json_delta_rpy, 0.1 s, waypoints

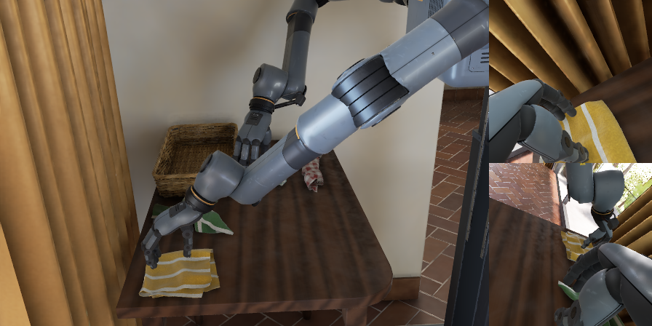R 491 -67 146, 0 0 -100, 51 86 0, 33, tips 17 22 124, 26 71 125, 6 72 124, -15 72 121. L 688 152 50, 3 -7 -100, -99 -16 -2, 49, tips 17 -20 127, 27 -82 126, 6 -89 125, -17 -92 121. Base. Camera 538 1063 648, -1 -92 -40, -100 3 -4

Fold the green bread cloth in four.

{"right": {"position": {"x": -0.3, "y": -0.4, "z": 0.4}, "rotation": {"roll": 0.1, "pitch": -0.2, "yaw": 0.7}, "grip": 0.34, "thumb": {"thumb_x": 0.0, "thumb_y": 0.4, "thumb_z": 0.3}, "index": {"index_x": -0.3, "index_y": 0.2, "index_z": 0.0}, "middle": {"middle_x": 0.0, "middle_y": 0.2, "middle_z": 0.1}, "ring": {"ring_x": 0.4, "ring_y": 0.1, "ring_z": 0.0}}, "left": {"position": {"x": -5.1, "y": -4.9, "z": 20.0}, "rotation": {"roll": 0.7, "pitch": 0.2, "yaw": -5.9}, "grip": 0.62, "thumb": {"thumb_x": -0.1, "thumb_y": 13.0, "thumb_z": -2.8}, "index": {"index_x": 0.0, "index_y": 0.2, "index_z": -1.8}, "middle": {"middle_x": 0.0, "middle_y": 10.2, "middle_z": 0.0}, "ring": {"ring_x": 1.2, "ring_y": 14.7, "ring_z": 0.0}}, "base": {"forward": 0.2, "left": 0.0, "turn_left": 0.0}}
